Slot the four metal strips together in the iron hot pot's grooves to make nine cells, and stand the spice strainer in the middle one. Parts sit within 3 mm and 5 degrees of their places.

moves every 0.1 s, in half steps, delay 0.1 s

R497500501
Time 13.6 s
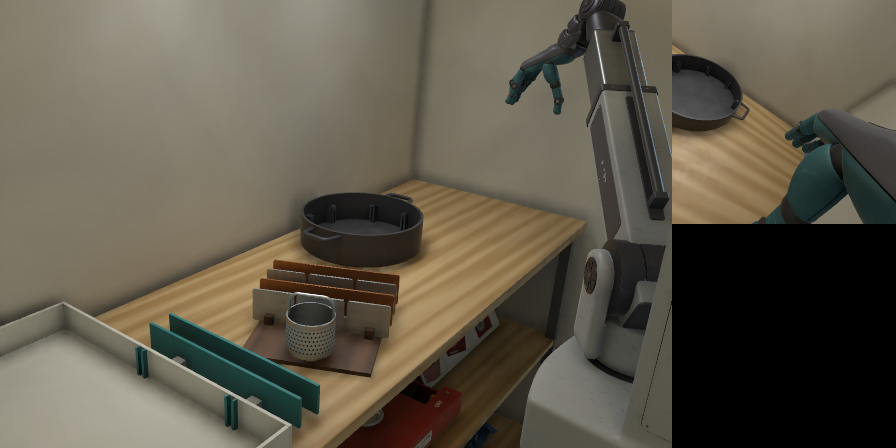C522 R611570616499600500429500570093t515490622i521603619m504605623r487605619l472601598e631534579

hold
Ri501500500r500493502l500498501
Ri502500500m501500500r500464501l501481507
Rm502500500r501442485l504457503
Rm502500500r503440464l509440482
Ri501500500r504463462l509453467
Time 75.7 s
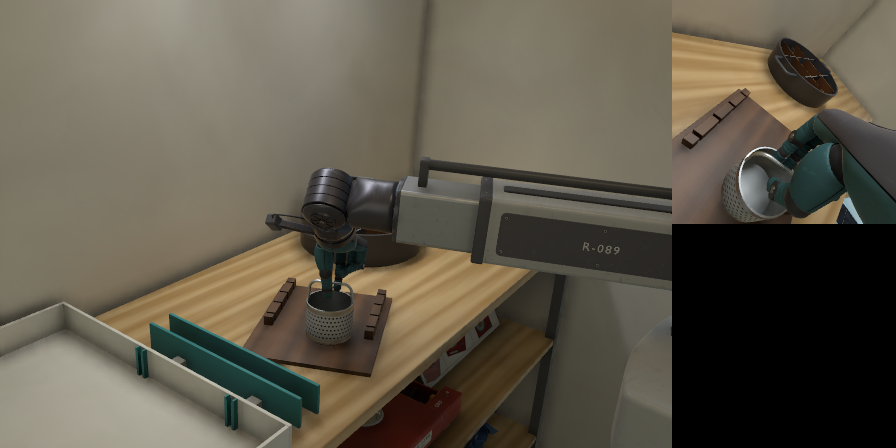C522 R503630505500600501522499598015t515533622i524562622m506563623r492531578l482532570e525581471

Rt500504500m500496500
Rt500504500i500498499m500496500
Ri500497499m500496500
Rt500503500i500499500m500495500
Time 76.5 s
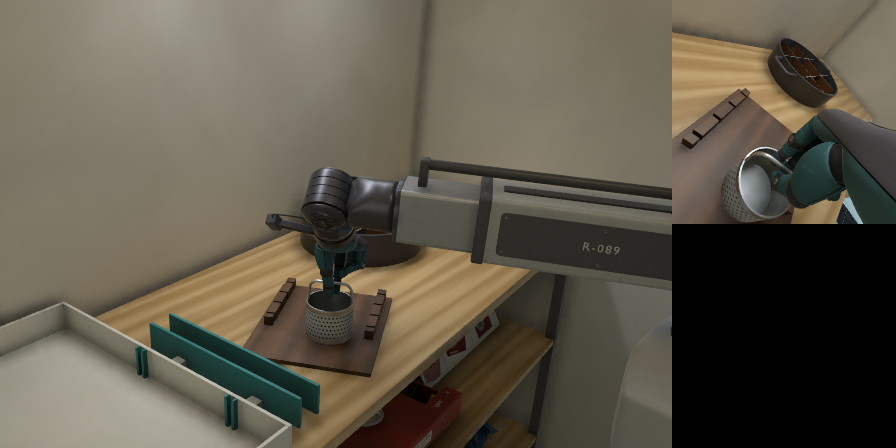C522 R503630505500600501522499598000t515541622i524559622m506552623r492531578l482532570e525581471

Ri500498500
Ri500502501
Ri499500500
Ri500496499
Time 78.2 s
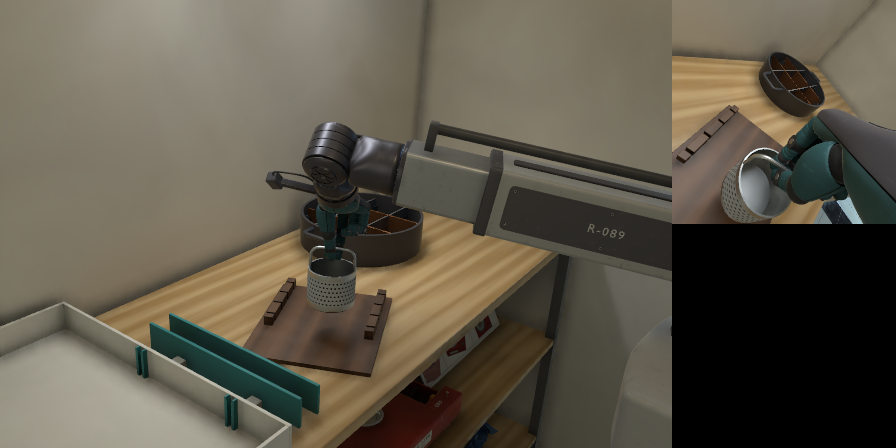C522 R503614505500600501522499598000t515545621i523553621m505550623r492529570l483531562e525567471

R501484503r500500496
hold
Rr499500497l500500499
Rr499500497
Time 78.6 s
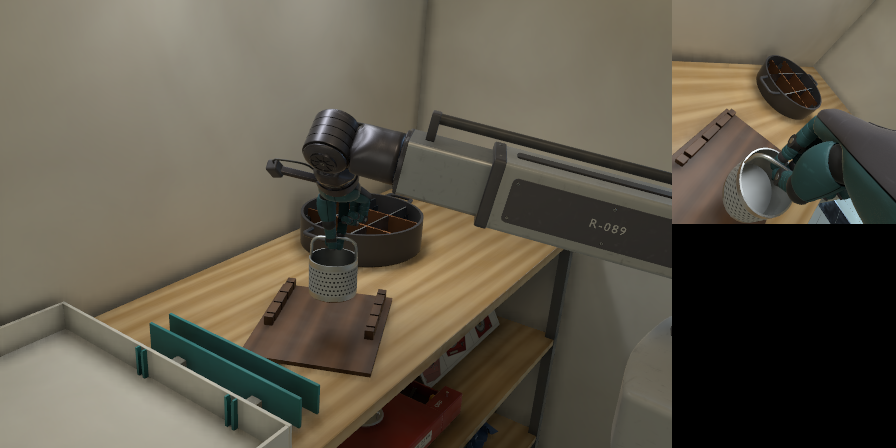C522 R503610505500600501522499598000t515545621i523553621m505550623r492528566l483531558e525563471

R500498504
R502498514500498500500
R505500530500492500500
R509500548500486500500
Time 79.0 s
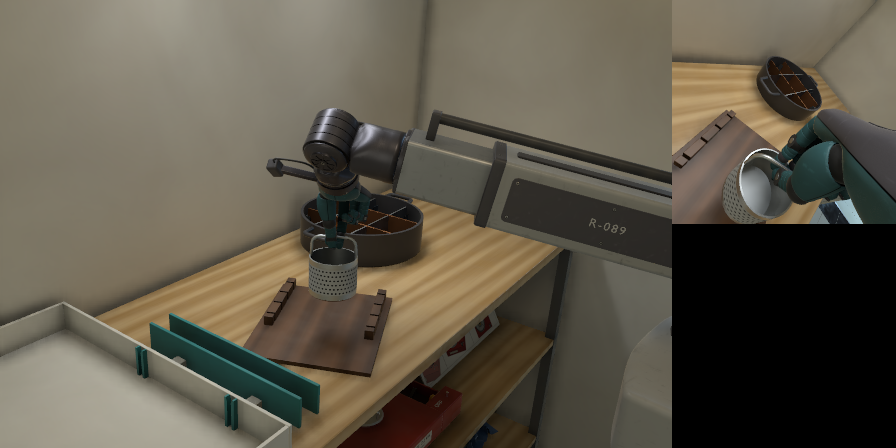C522 R503609507500600501520499598000t515545621i523553621m505550623r492528564l483531557e525563472

R511500565500482500500
R514498582500478500500
R516498594500474500500
R518498604500470500500
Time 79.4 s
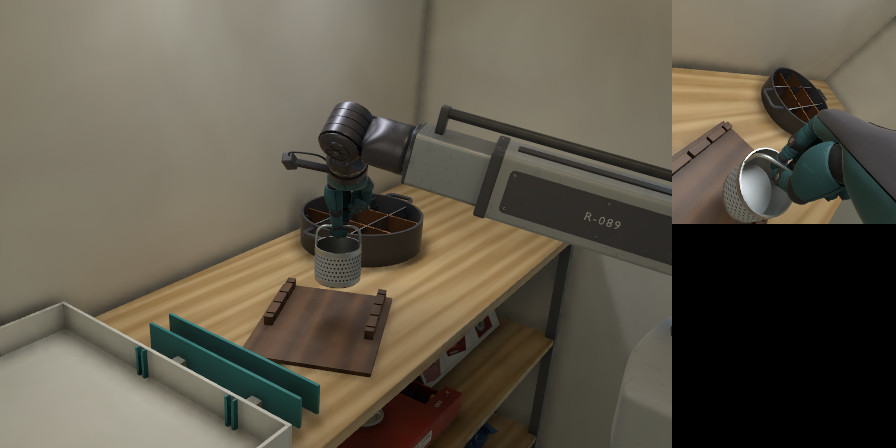C522 R506609521500600500506500600000t515545621i523553621m505550623r492528564l483531557e530563482

R519500610502470501500
R519500610502468501500
R519500610502468501500
R519498610501468503500
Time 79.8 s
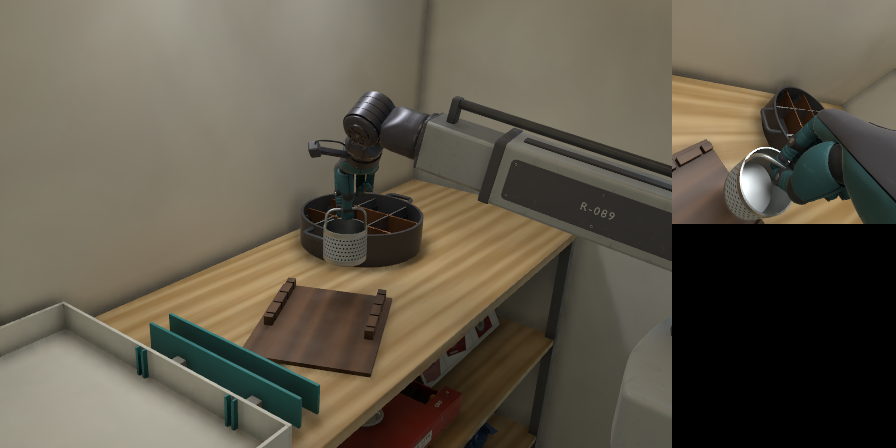C522 R509610543500600500484500599000t515545621i523553621m505550623r492528564l483531557e538563501

R518498611501470503500
R518498611502470501500
R518500611502468501500
R519500610500468500500
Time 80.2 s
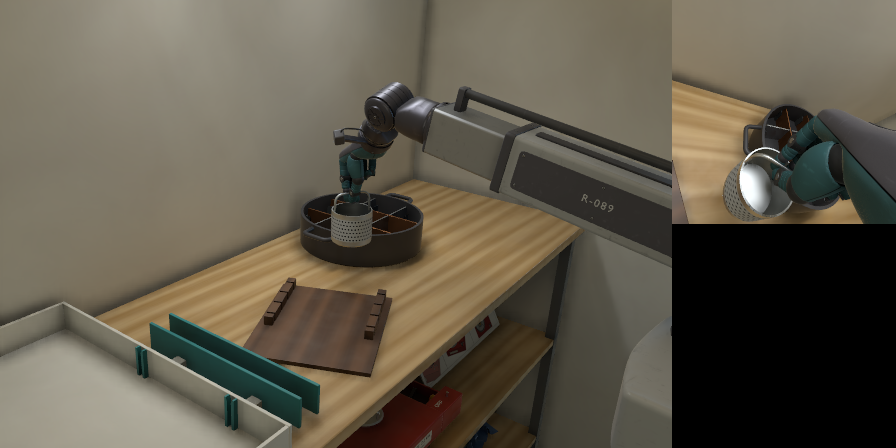C522 R512609563500600500465500594000t515545621i523553621m505550623r492528564l483531557e545563522

R519500610500470500500
R519500610502470501500
R518502609502470501500
R518504604502470501500
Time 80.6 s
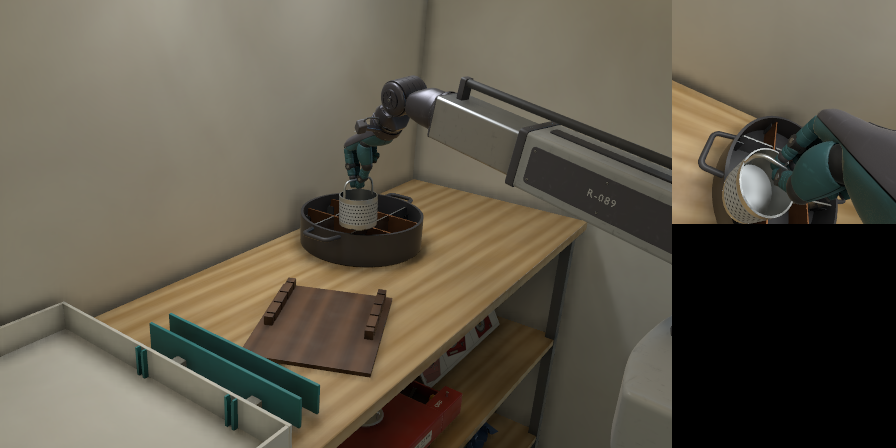C522 R517609588500600500443500582000t515545621i523553621m505550623r492528564l483531557e551563545

R515506596502472501500
R514508582502476501500
R510506566500482500500
R509504548500486500500
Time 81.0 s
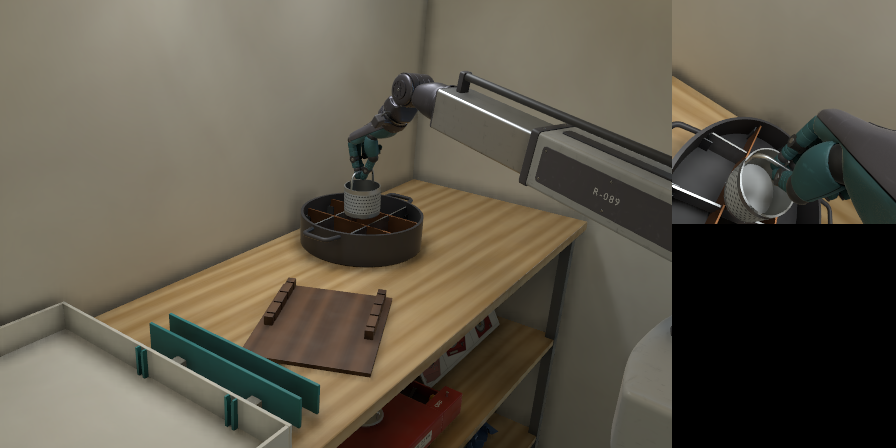C522 R520611607500600501428499570000t515546621i523553621m505550623r492528564l483531557e556564567

R507504531502492501500
R503502515502496501500
hold
hold
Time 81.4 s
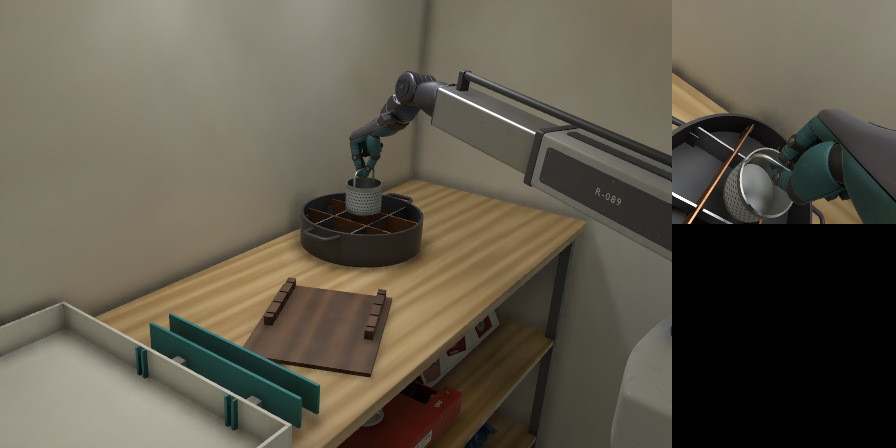C522 R521612612500600501425499566000t515546621i523553621m505550623r492528564l483531557e558564575

R500500500
hold
hold
R501500498
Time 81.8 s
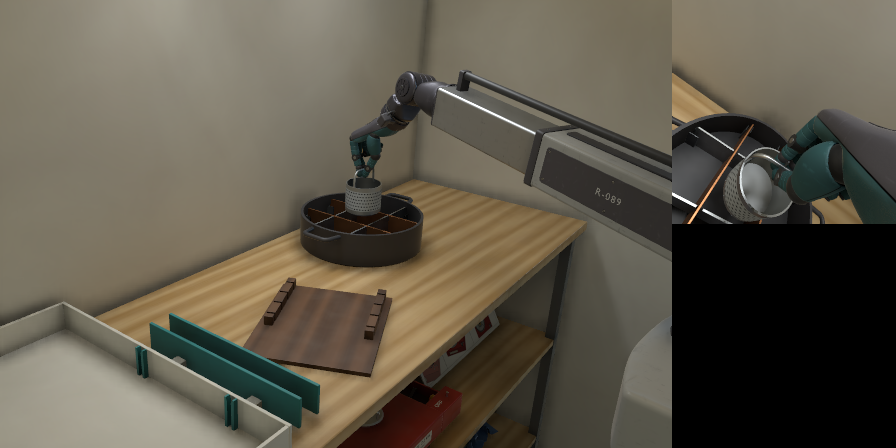C522 R521612612500600501424499566000t515546621i523553621m505550623r492528564l483531557e558564575

R499500497
hold
hold
hold
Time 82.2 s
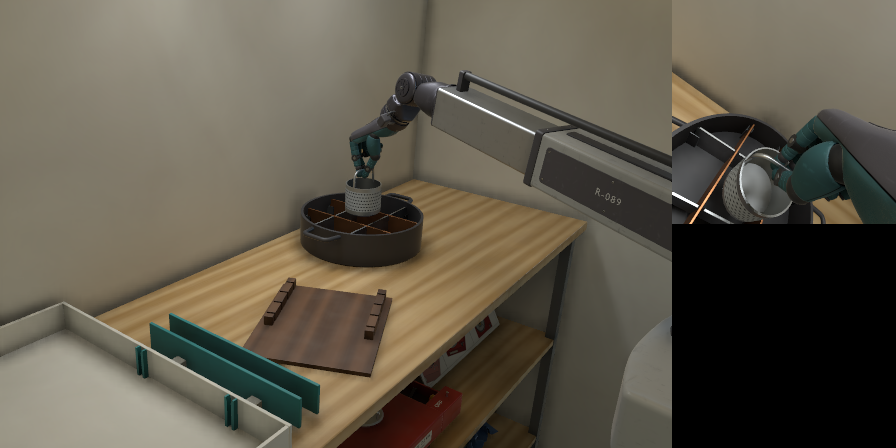C522 R521612612500600501425499566000t515546621i523553621m505550623r492528564l483531557e558565575

R501510503497500501500
R500522504496500500500
R500532504
R500538504
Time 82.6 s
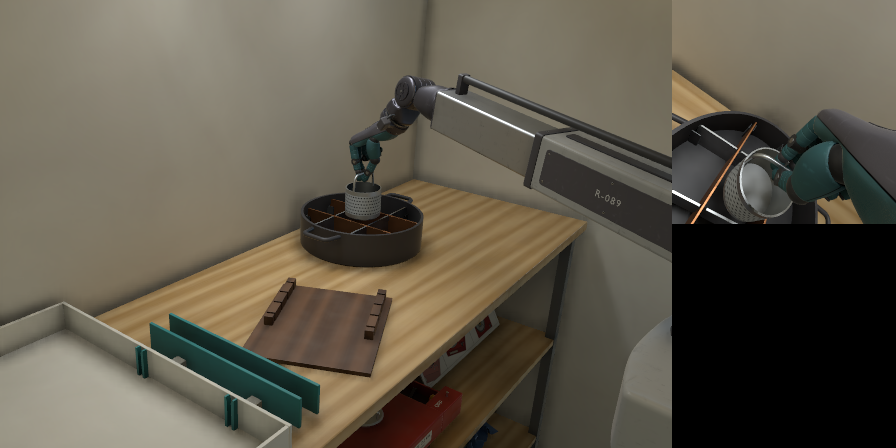C522 R521614612499600499425500566000t515546621i523553621m505550623r492528564l483531557e558566576

R501544503
R500548500
R500548500
R500544500
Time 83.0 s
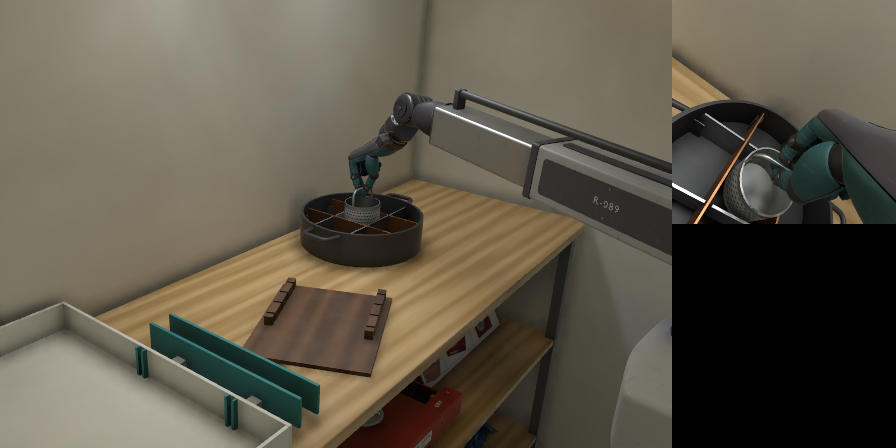C522 R521624612500600499425500566000t515546621i523553621m505550623r492528564l483531557e557574576

R499532502
R500520500
R500510500
hold
